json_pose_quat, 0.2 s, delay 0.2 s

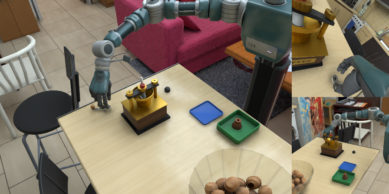R 657 -323 51, -1 0 -100, 79 61 -1, 34, tips 15 22 125, 24 71 126, 6 71 126, -10 40 66, -21 39 60. Camera 1013 424 796, -45 -59 -67, -76 65 -7
{"arm": {"position": [0.657, -0.323, 0.051], "rotation": [0.003, -0.441, -0.898, 0.004], "gripper": 0.034, "thumb": [0.015, 0.022, 0.125], "index": [0.024, 0.071, 0.126], "middle": [0.006, 0.071, 0.126], "ring": [-0.010, 0.040, 0.066], "little": [-0.021, 0.039, 0.060]}}

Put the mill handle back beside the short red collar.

{"arm": {"position": [0.657, -0.323, 0.047], "rotation": [0.002, -0.441, -0.897, 0.003], "gripper": 0.035, "index": [0.024, 0.072, 0.126], "ring": [-0.009, 0.040, 0.066], "little": [-0.022, 0.039, 0.059]}}
